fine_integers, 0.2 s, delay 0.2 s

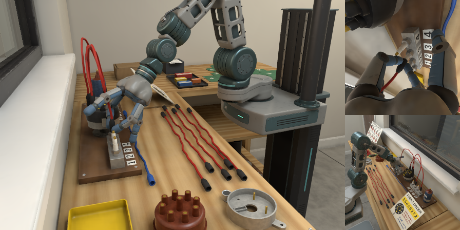R 654 186 959, 65 23 -73, -43 90 -10, 7, tips 0 -12 154, 98 0 156, 0 15 157, -98 0 156. Base. Camera 755 963 1283, -32 -88 -36, -94 34 -2
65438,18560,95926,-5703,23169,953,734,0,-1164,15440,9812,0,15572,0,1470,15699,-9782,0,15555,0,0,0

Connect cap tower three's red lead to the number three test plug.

65455,18631,94890,-5731,23314,946,0,0,1337,13709,9784,0,15591,0,-2739,12182,-9731,0,15588,3,0,-2
